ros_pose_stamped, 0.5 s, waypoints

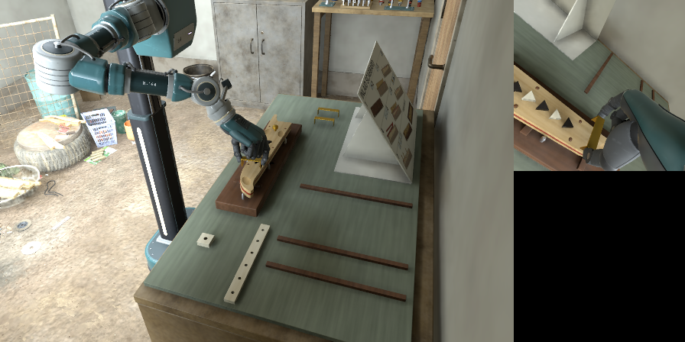R 472 -338 108, -1 1 -100, 100 7 -1, 32, tips 16 14 124, 16 77 125, 6 45 63, -10 43 56, -22 41 51. Base. Camera 810 -1137 700, -31 75 -59, 94 35 -4
pose: {position: {x: 0.4719, y: -0.3378, z: 0.1075}, orientation: {x: -0.682, y: -0.732, z: -0.003, w: 0.007}}
gripper: {position: 0.0317}
thumb: {thumb_x: 0.0158, thumb_y: 0.0144, thumb_z: 0.1245}
index: {index_x: 0.0165, index_y: 0.0770, index_z: 0.1255}
middle: {middle_x: 0.0064, middle_y: 0.0453, middle_z: 0.0627}
ring: {ring_x: -0.0099, ring_y: 0.0429, ring_z: 0.0555}
little: {little_x: -0.0217, little_y: 0.0414, little_z: 0.0506}
base: {forward: 0.0000, left: 0.0000, turn_left: 0.000}

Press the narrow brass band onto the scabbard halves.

pose: {position: {x: 0.4693, y: -0.3403, z: 0.1019}, orientation: {x: -0.693, y: -0.721, z: 0.001, w: 0.005}}
gripper: {position: 0.0165}
thumb: {thumb_x: 0.0191, thumb_y: 0.0485, thumb_z: 0.1154}
index: {index_x: 0.0195, index_y: 0.0429, index_z: 0.1151}
middle: {middle_x: 0.0064, middle_y: 0.0444, middle_z: 0.0632}
ring: {ring_x: -0.0101, ring_y: 0.0423, ring_z: 0.0559}
little: {little_x: -0.0213, little_y: 0.0415, little_z: 0.0507}
